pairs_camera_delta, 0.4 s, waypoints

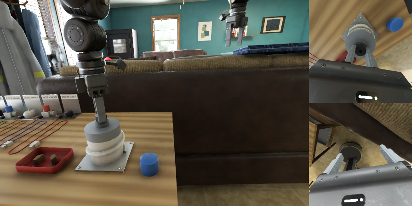R 400 -299 770, 5 94 33, 77 -25 59, 110. L -154 35 439, 5 94 33, 47 27 -84, 29. Camera 311, -5 -94 -33

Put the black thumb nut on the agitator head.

R: position x=+0 y=+0 z=+0 | L: position x=+0 y=+1 z=+0 rotation rx=+1.6 ry=+30.4 rz=+10.8 grip=+10
